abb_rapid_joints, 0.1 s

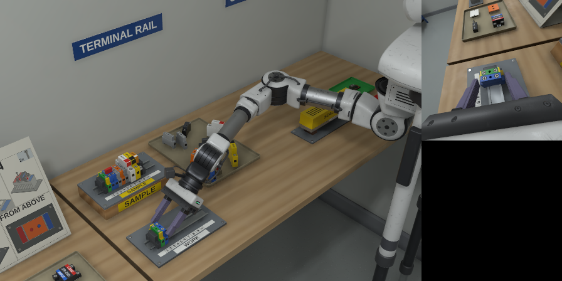R joints -9 93 -100 90 -109 34 30, 593 616 915, 10 75 -65, 99 -13 0, 55. Torso joints 622. Base. Camera -218 1382 1975, 52 -63 -57, -77 -64 0
MoveAbsJ [-9.1,93.4,-99.6,90.3,-109.2,34.2,29.9], vmax, fine, tool0;
g_MoveTo 55.2;
Set_torso [621.9];
Set_base [0.0,0.0,0.0];

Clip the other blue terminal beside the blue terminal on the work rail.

MoveAbsJ [-7.2,94.5,-98.9,92.7,-108.8,34.8,30.2], vmax, fine, tool0;
Set_base [0.0,0.1,0.0];
